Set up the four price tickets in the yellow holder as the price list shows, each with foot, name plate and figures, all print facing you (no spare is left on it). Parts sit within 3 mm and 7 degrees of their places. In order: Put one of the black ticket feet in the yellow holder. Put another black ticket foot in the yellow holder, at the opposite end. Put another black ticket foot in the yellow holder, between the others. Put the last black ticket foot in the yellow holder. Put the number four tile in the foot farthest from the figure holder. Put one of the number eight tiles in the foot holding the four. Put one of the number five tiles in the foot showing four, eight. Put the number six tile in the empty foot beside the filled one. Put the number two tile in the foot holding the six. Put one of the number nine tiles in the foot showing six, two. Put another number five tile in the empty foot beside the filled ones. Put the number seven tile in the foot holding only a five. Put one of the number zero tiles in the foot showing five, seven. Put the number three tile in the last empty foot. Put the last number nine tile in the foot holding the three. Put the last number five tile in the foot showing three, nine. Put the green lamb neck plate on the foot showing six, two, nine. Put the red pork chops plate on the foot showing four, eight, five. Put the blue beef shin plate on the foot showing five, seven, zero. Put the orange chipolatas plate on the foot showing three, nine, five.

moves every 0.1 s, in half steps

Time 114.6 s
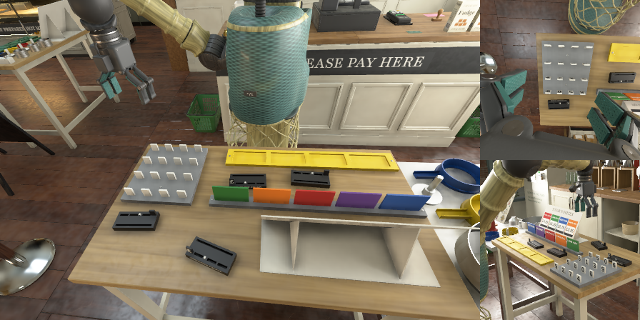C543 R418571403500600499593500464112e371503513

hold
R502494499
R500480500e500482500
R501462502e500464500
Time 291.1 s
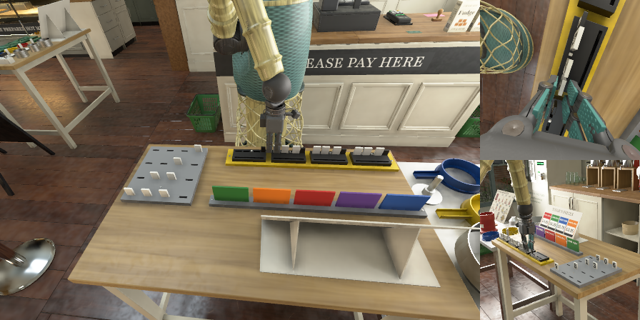C543 R524633415501600500488500401020e482474463

hold
hold
R500486500
R500472500e483486516
R493458499e470482525
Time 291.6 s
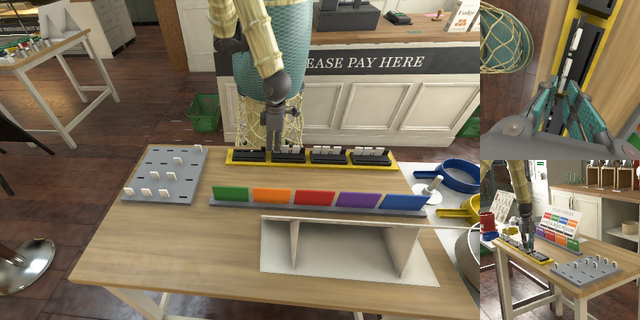C543 R524630415501600500488500401020e480473465

R478452496500500500503e459480530
R444460489e440484527
R414472482e423492520
R390484476e412500517
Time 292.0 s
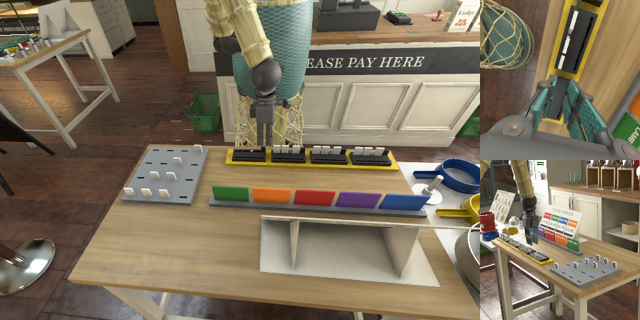C543 R513622413501600500488500401023e468470471

R381488475e407504517
R379490476e408508519
R379492476e414512520
R378496474e418516520
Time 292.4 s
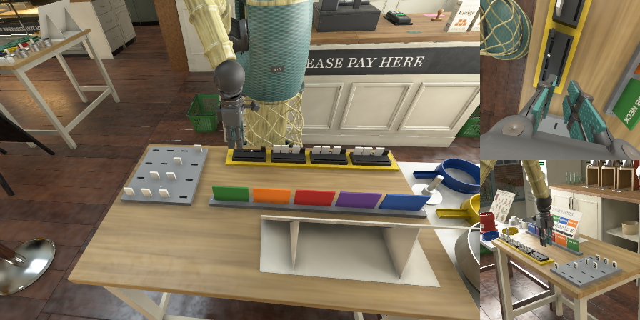C543 R487620407502600500488501401023e447472475

R376496475e420518519
R376496475499498503500e423520520
R378498474e425522521
R378500474e429526519
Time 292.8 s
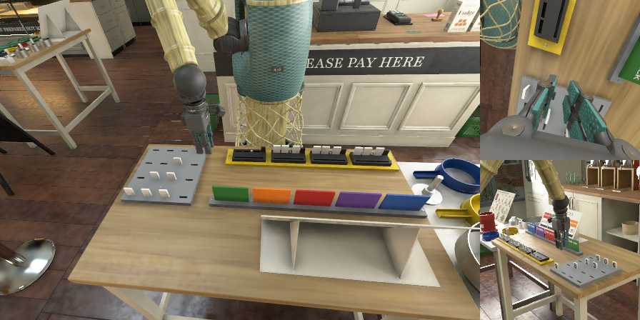C543 R460619401501600500489500401023e429476480

R378502474e432528517
R378504474e436532516
R378506474e439534514
R388508475e448534509
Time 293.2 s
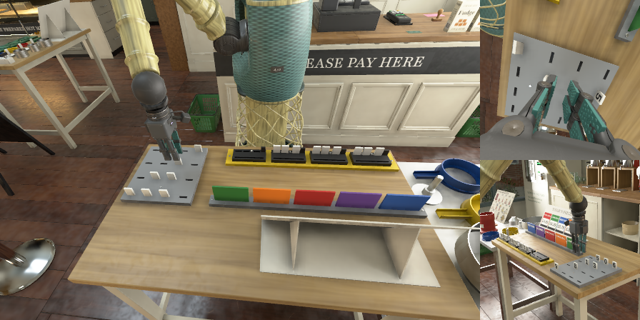C543 R433620396501600500489501401023e413484484

R403510479e457532504
R424512484501500502500e466528500
R443514487e478522496
R469516492e489514492
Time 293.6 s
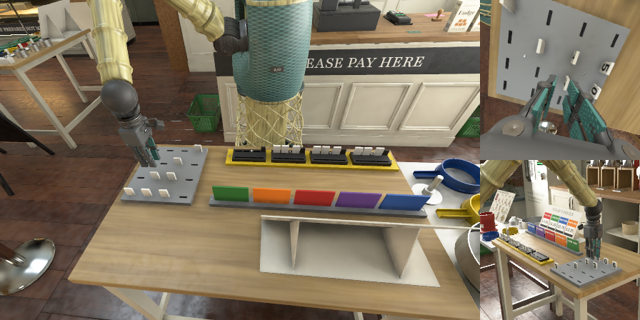C543 R416623392501600501489501401023e404490484

R489516497e498508492
R497508499e502502495
R500502500e501500497
Re502498499
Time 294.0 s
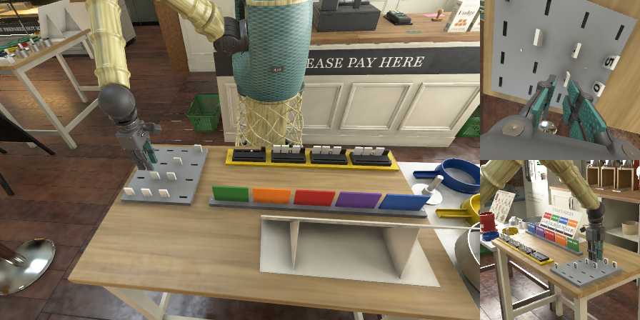C543 R414626392501600501489501401023e404491483

hold
hold
hold
hold
R501506493
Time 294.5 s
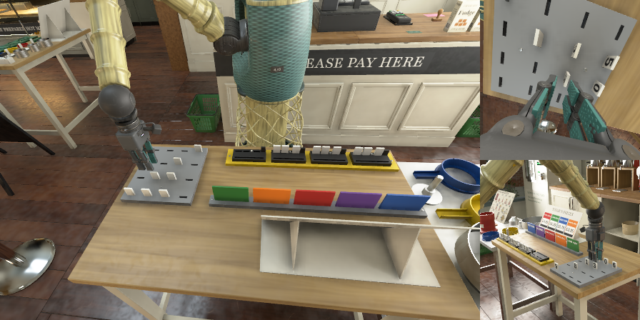C543 R414626392501600501489501401023e404491483

R500514487
R500526487
R501536493e498520479
R501536497e495520482
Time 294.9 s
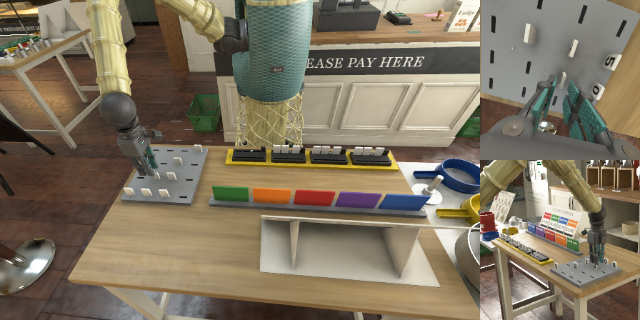C543 R414631389501600501489501401023e404495479

R500528500e497514486
R502516499e500508491
R502510499e500504496
Re501502497
